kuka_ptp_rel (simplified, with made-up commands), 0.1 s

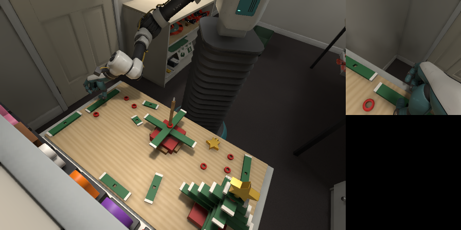R joints -4 49 86 7 -82 125, 357 -650 57, 32 -15 -94, -43 -90 0, 24, tips 16 20 107, 16 74 108, 6 43 74, -10 41 66, -21 39 59. Torso joints 363. Base. Camera 916 -350 637, -64 8 -77, -1 99 11

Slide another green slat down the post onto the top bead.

PTP_REL {A1 0.07, A2 -0.04, A3 -0.12, A4 -0.01, A5 0.06, A6 -0.07}
SET_base({forward 12.4, left 16.7, turn_left -1.69})
